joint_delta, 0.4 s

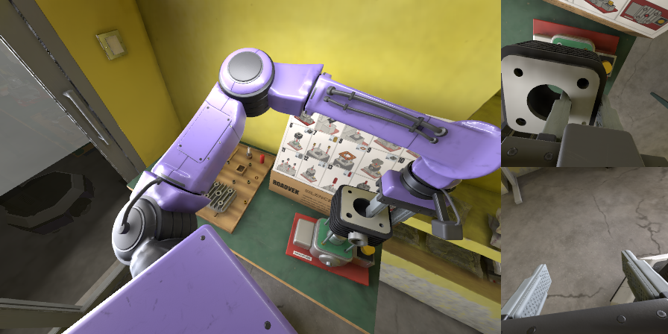R joints 16 27 53 51 -59 -52 36, -100 -287 486, -82 0 -57, 0 100 0, 94. L joints 120 16 75 94 -31 -100 129, 453 -8 1092, 0 0 -100, 45 -89 -1, 35. Torso joints 777. Base. Head 48 50. Camera 104 56 1489, 43 48 -77, 74 -68 0

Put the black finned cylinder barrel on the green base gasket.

R499499500498500501499500 L491489492496492504502465 B500500500
